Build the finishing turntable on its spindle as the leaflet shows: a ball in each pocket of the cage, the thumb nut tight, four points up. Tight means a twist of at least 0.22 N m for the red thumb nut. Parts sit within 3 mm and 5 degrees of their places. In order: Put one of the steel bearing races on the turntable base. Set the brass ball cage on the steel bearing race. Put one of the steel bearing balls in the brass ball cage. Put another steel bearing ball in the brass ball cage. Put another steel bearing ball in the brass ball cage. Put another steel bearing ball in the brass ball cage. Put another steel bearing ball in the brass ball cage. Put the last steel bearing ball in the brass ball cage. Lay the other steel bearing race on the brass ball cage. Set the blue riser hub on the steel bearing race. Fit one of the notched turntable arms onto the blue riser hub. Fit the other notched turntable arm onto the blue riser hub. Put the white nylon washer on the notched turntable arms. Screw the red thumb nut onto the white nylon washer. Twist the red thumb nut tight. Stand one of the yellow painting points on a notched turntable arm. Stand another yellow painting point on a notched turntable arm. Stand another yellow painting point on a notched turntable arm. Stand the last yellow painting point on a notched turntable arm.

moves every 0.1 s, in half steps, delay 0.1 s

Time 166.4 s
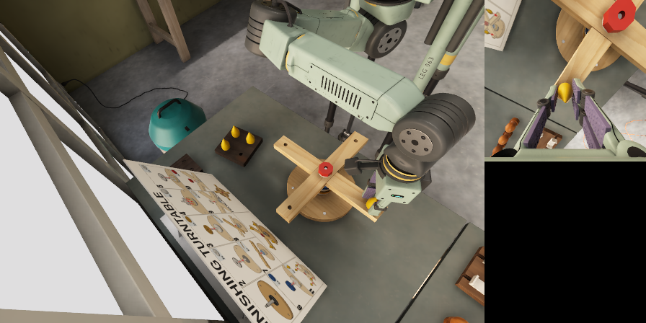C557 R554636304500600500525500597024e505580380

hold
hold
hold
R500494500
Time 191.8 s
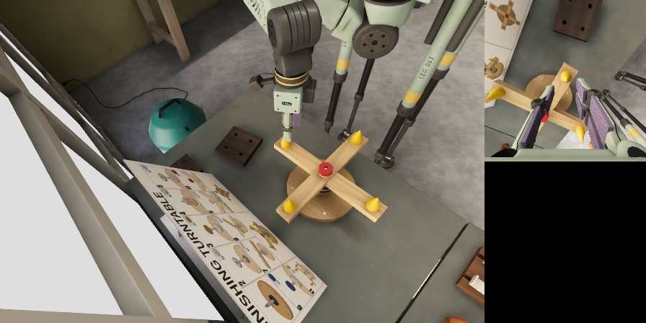C557 R514620348500600500528500596041e498576436

R570444459500500500540e500484430
R576452457500500500540e502484426
R574458455500500500540e510476427
R573460459500500500540e508490424
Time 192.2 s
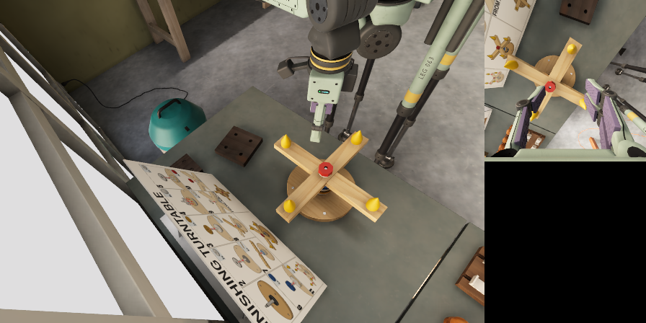C557 R530608339500600500528500596073e499571423

R554470469500500500540e504500438
R535484479499500498533
R515492490
hold
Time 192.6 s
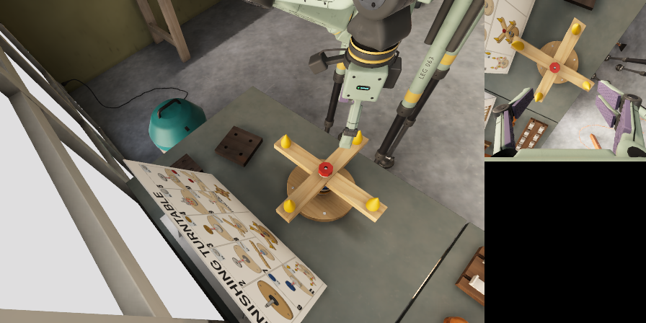C557 R540602333500600500528500596109e501568410

hold
R500502500
hold
hold
